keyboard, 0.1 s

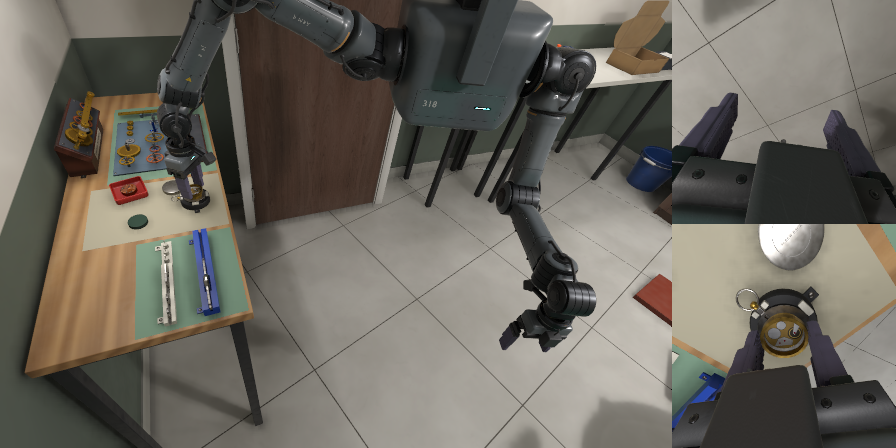R -345 667 769, 1 100 0, 27 0 96, 49. L 544 797 409, 0 100 0, -100 0 1, 94. Camera 1566, 6 71 70, 100 -9 0

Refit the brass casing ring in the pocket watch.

R> a1 f2 x10
